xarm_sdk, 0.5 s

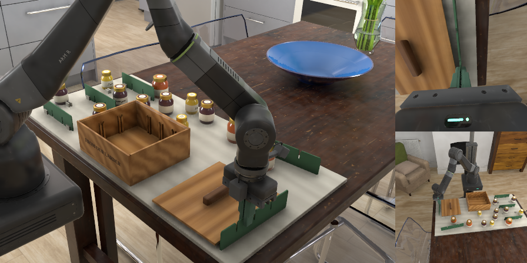R 394 -426 59, 0 0 -100, -1 -100 0, 2. Base. Camera -188 -888 697, 59 63 -50, 74 -67 2
arm.set_servo_cartesian([394.0, -425.9, 58.8, -179.9, 0.0, -0.5])
arm.set_gripper_position(14)
base.move(0.0, 0.0, 0.0)

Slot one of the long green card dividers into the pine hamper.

arm.set_servo_cartesian([392.0, -400.4, 131.2, -179.9, 0.0, 5.3])
arm.set_gripper_position(0)
base.move(0.2, 0.2, 0.0)
